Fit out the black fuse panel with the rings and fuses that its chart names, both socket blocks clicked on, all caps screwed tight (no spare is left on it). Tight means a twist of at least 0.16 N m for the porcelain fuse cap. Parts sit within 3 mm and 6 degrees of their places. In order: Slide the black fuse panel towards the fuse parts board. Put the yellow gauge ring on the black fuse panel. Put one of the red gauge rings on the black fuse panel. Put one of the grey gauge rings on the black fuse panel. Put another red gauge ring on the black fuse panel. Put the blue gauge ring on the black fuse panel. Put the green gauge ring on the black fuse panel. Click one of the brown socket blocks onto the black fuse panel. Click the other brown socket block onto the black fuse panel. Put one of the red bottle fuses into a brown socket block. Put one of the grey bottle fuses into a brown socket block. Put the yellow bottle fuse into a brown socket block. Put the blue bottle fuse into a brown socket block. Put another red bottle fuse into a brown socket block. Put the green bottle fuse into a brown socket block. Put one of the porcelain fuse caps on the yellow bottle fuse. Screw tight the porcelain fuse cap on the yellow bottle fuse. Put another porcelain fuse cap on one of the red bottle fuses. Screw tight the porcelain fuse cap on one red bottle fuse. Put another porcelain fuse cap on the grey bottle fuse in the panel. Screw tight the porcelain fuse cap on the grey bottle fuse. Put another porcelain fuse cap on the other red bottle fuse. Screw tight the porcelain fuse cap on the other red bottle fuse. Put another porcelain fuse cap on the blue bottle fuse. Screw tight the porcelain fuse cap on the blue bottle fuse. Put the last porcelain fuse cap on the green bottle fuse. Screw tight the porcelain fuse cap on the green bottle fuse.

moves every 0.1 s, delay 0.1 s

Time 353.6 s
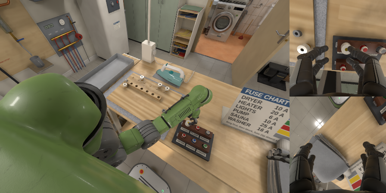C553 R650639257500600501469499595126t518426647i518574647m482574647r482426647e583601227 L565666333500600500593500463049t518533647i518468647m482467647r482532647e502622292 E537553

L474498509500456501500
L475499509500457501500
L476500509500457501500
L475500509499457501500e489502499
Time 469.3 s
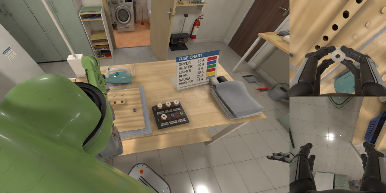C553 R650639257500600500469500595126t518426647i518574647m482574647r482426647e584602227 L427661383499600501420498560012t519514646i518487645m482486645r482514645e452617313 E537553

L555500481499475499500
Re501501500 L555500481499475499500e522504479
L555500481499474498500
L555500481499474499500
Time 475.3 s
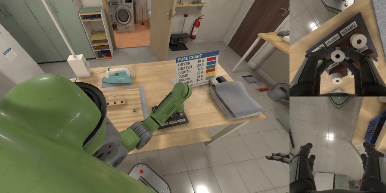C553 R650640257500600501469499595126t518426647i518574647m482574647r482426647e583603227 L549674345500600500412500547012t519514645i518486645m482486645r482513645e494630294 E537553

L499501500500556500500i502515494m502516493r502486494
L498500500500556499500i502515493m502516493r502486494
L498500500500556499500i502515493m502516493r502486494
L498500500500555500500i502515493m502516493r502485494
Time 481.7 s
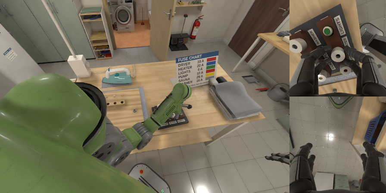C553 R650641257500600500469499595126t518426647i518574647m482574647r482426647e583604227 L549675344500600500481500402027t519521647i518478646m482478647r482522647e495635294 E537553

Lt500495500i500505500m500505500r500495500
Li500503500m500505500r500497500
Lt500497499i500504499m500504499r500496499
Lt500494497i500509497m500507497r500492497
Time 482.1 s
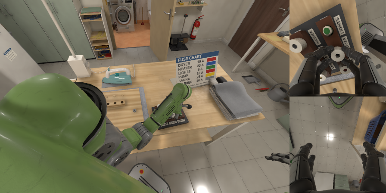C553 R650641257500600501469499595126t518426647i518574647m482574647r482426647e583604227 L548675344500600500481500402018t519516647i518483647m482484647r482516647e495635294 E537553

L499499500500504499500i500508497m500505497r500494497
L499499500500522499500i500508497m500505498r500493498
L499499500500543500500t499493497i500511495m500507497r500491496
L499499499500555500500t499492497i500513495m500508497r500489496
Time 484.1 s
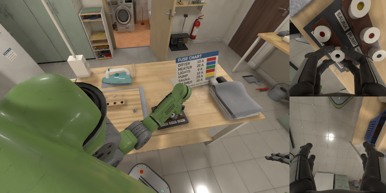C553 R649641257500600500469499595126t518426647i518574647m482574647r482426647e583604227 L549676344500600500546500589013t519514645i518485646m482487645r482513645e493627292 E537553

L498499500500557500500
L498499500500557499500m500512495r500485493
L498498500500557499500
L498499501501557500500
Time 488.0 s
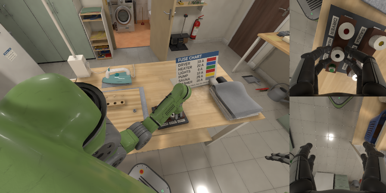C553 R650641257500600500469499595126t518426647i518574647m482574647r482426647e583604227 L549675344500600500442500581033t519525647i518476647m482476646r482525647e493631293 E537553

L499500500499443500500
L499499500499443500500
L498500500500443500500
L498499500500444500500
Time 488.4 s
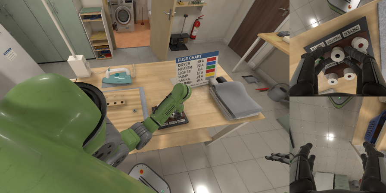C553 R650641257500600501469499595126t518426647i518574647m482574647r482426647e583604227 L549675344500600500401500514033t519525647i518476647m482476646r482525647e494633294 E537553

L499499499500443500500
L499499499500443500500
L499500499500443500500
L499500500500443500500
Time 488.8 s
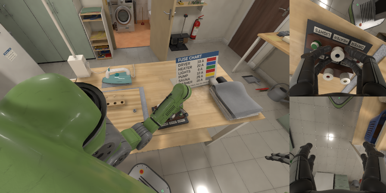C553 R650641257500600501469499595126t518426647i518574647m482574647r482426647e583604227 L549675344500600500421500438033t519525647i518476647m482476646r482525647e494635294 E537553

L499499500500447500500
L498499500500466500500
hold
L499499499500498500500
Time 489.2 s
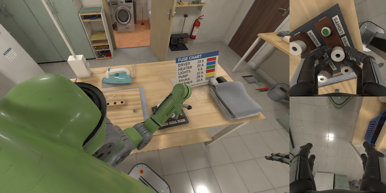C553 R650641257500600500469499595126t518426647i518574647m482574647r482426647e583604227 L549675344500600500479500402033t519525647i518476647m482476646r482525647e495636294 E537553

L499499499
hold
Lt500497500i500503500m500502500r500497500
L499500500t500492500i500505500m500508500r500494500
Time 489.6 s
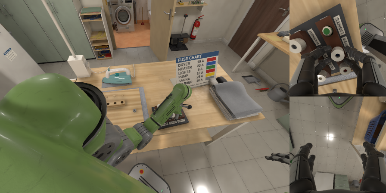C553 R650641257500600501469499595126t518426647i518574647m482574647r482426647e583604227 L549675344500600500481500402032t519524647i518476647m482476646r482525647e495636294 E537553

Lt500495500i500505500m500510500
L499500500t500495500i500505500m500504500r500494500
Lt500496500i500505500m500504500r500494500
Lt500497499i500504499m500504499r500495499
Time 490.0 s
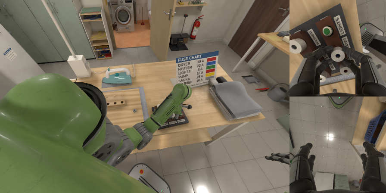C553 R650641257500600500469499595126t518426647i518574647m482574647r482426647e583604227 L549676344500600500481500402020t519518647i518482647m482483646r482518647e495636294 E537553

Lt500493497i500510496m500512496r500489496
Lt500488495i500517493m500518493r500483492
L498499500500504499500t500488495i500518492m500518492r500482492
L498499500500522499500i500516493
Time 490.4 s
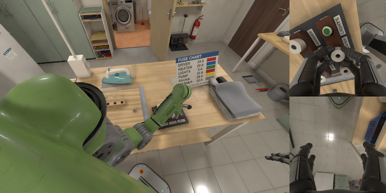C553 R650641257500600500469499595126t518426647i518574647m482574647r482426647e583604227 L549676344500600500480500402013t519514646i518486645m482487646r482515646e495636294 E537553

L499499499500542500500t499488495i500517493m500517493r500483493
L499499499500554500500m500516493
L498499499500557500500m500517493r500483493
L498499499500557499500
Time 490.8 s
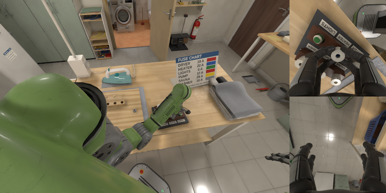C553 R650641257500600500469499595126t518426647i518574647m482574647r482426647e583604227 L549676344500600500429500430012t519514645i518486645m482488645r482513645e495636294 E537553

L499499500500556500500
L498499500500556500500t499490496i500516493m500516493r500485493
L498499499500557500500i500515494m500515494r500486494
L498499500500557499500t499491496m500514494
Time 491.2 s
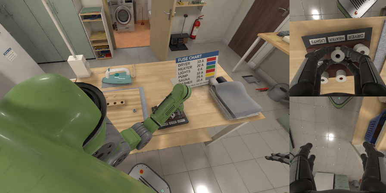C553 R650641257500600500469499595126t518426647i518574647m482574647r482426647e583604227 L549676344500600500400500502012t519513645i518486646m482488646r482513645e494634294 E537553

L498499500500557500500t499491497i500514495r500487495
L498499500500557500500m500513495
L498499500501557500500t499492497i500514495r500488495
L498499500500557499500i500512495m500512495r500489496
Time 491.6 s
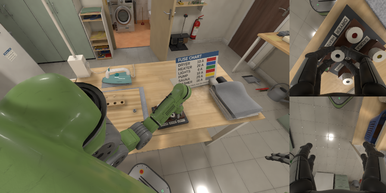C553 R650641257500600501469499595126t518426647i518574647m482574647r482426647e583604227 L549676344500600499432500574012t519513646i518485646m482487646r482513646e494632294 E537553

L498499500500556500500t499494498i500511496m500511496r500490497
L498499500500557500500i500510497m500510497r500491497
L498499500501557500500t499495498i500509497m500509497r500492497
L498500500500557499500r500493497
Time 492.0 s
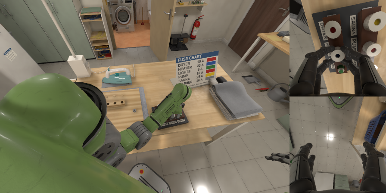C553 R650641257500600501469499595126t518426647i518574647m482574647r482426647e583604227 L549676344500600499506501600013t519514646i518485646m482487646r482514646e493630293 E537553

L498500500500557500500t499496499i500507498m500507498r500494498
L498500500500557500500i500506498m500506498r500495498
L498500500501557500500t500496499
L498500500500556499500t500497499i500505499m500505499r500496499
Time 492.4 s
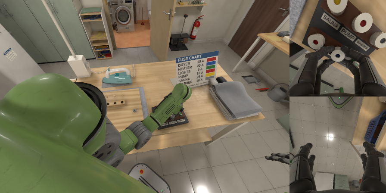C553 R650641257500600501469499595126t518426647i518574647m482574647r482426647e583604227 L549676344499600500576501564014t519514647i518485646m482487647r482514646e493627293 E537553

L498500500500556499500i500504499m500504499r500497499
L498500500500557500500t499498499i500503499m500503499
L498500500500557500500r500498499
L499500500500557500500t499498499i500502499m500502499
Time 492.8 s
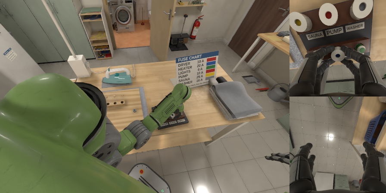C553 R650641257500600501469499595126t518426647i518574647m482574647r482426647e583604227 L549676344499600500600501490014t519515647i518484647m482487647r482515647e493625292 E537553

L499500500500557499500
L499500500500557499500t499497499i500504499m500504499r500496499
L498500500500553499500t500495499i500507498m500507498r500493498
L499500500500534500500t500494498i500508497m500508497r500492497
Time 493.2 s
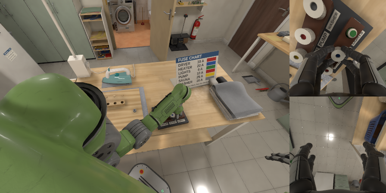C553 R650641257500600501469499595126t518426647i518574647m482574647r482426647e583604227 L549676345500600500562500422015t519515647i518484647m482487647r482515646e492622292 E537553

L499500500500514500500m500507497
Lt499496498i500505498m500505498r500495498
Lt499497499i500504499m500504499r500496499
Lt499498499i500503499m500503499r500497499
L499499500t499500500i500501500m500500499r500499500
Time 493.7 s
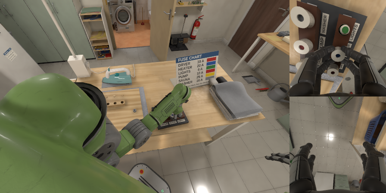C553 R650641257500600501469499595126t518426647i518574647m482574647r482426647e583604227 L549676345500600500544500410014t519515646i518485646m482487646r482515646e492621292 E537553

L499498500t499506500i500495500m500493500r500505500
Lt499509500i500491500m500489500r500509500
Lt500509500i500491500m500489500r500509500
Lt500505500m500493500r500507500
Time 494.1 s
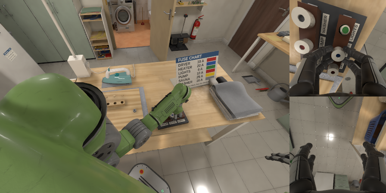C553 R650641257500600500469499595126t518426647i518574647m482574647r482426647e583604227 L549676345500600500545500410027t518522647i518479646m482479646r482521647e492620292 E537553

L498500499500497500500i500498500m500498500r500502500
L498500499500479500500
L499500499500459500500
L499499500500447500500t500499500
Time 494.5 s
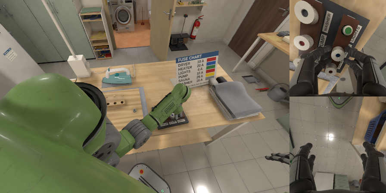C553 R650641257500600501469499595126t518426647i518574647m482574647r482426647e583604227 L548676344500600500561500421034t518525647i518475647m482476646r482525647e492621292 E537553

L499499500500445500500
L499499500500445500500
L499499499500446500500
L499499499500446500500
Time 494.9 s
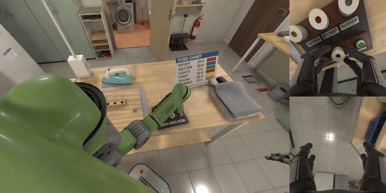C553 R650641257500600500469499595126t518426647i518574647m482574647r482426647e583604227 L549676345500600500599500486033t518524647i518475647m482476646r482525647e493624292 E537553

L499500499500446500500
L499500500500445500500
L499499500500445500500
L499499500500445501500
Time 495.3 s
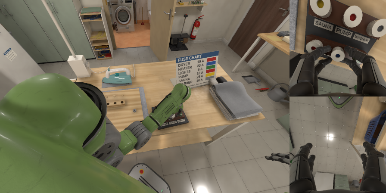C553 R650641257500600501469499595126t518426647i518574647m482574647r482426647e583604227 L549676344500600500581500559033t518524647i518475647m482476646r482525647e493627292 E537553

L499499500500445500500
L499500500500446500500
L498500499500446500500
L499499499500446500500
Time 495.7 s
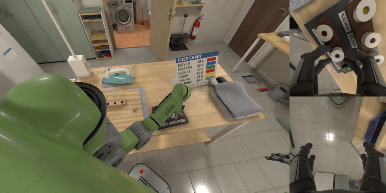C553 R650641257500600500469499595126t518426647i518574647m482574647r482426647e583604227 L549676345500600500517500599033t518524647i518475647m482476646r482525647e493629293 E537553

L499500499500449500500
L499500500500467500500
hold
L499499500500498500500
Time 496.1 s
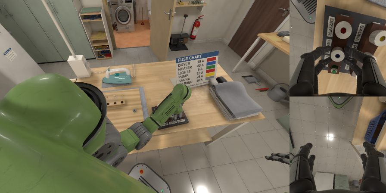C553 R650641257500600500469499595126t518426647i518574647m482574647r482426647e583604227 L549676344500600500460500592033t518524647i518475647m482476646r482525647e494631293 E537553

hold
Lt500497500i500503500m500502500r500497500
Lt500495500i500508500m500508500r500492500
L499500500t500495500i500505500m500509500r500495500
Lt500495500i500505500m500504500r500495500
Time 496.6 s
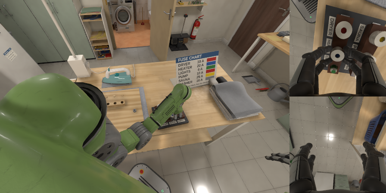C553 R650641257500600500469499595126t518426647i518574647m482574647r482426647e583604227 L549676344500600500459500591025t518520647i518480647m482480646r482520647e494631293 E537553

Lt500495500i500505500m500504500r500495500
Lt500498499i500504499m500504499r500496499
Lt500493497i500513495m500513495r500488495
Lt500490495i500517492m500517493r500484493
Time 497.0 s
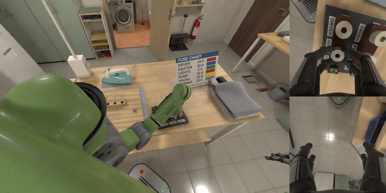C553 R650641257500600501469499595126t518426647i518574647m482574647r482426647e583604227 L549676345500600500460500591018t518517646i518483647m482484646r482516646e494631293 E537553

L498499500500503500500t500490496r500486494
L498499500500522500500t500489496i500516494m500516494r500485494
L498499500500543500500t500489496i500518493m500518493r500483493
L498499500500554499500t500487495i500520491m500520491r500481491
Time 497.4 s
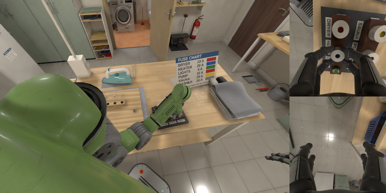C553 R650641257500600500469499595126t518426647i518574647m482574647r482426647e583604227 L549677344499600500478500598012t519514645i518485645m482486645r482513645e493631293 E537553

L498499500500557499500t499486494i500522490m500522490r500479490
L498499500500557500500
L498499500500557500500t499488495i500520491m500520491r500481491
L498498500500556500500t499489495i500518492m500518492r500483492
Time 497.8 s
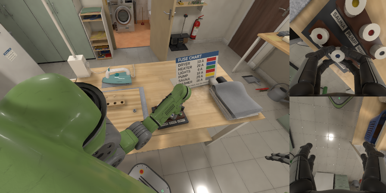C553 R650641257500600501469499595126t518426647i518574647m482574647r482426647e583604227 L549677344499600500555501584010t519513645i518487645m482487645r482513645e493629293 E537553

L498498500500556500500t499490496i500517493m500517493r500484493
L499499500500557499500i500516493m500516493
L499499500500557499500t499491496r500485493
L498498500500557499500i500515493m500515493r500486494
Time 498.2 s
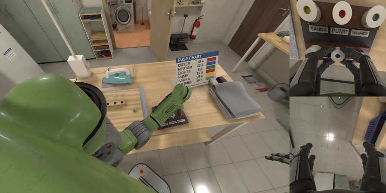C553 R650641257500600500469499595126t518426647i518574647m482574647r482426647e583604227 L549677344499600500596501529011t519513645i518486646m482487646r482513645e493626292 E537553

L499498500500555499500i500515494
L499498501500546500500t499492497m500514494
L499498501501534500500r500486494
L500498501501519499500m500511495
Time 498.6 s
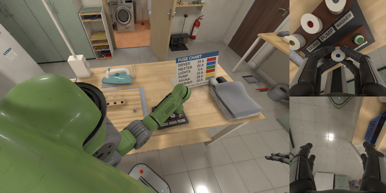C553 R650641257500600501469499595126t518426647i518574647m482574647r482426647e583604227 L548677344499600500588501452011t521512645i518485646m482490645r482513645e493624292 E537553

L500498501500508499500t497495498i500514495m500507497r500488495
L501498501t496497498i500512495m500504498r500491496
Lt496499499i500510496m500501499r500493497
Lt499500500i500507498m500499500r500496499
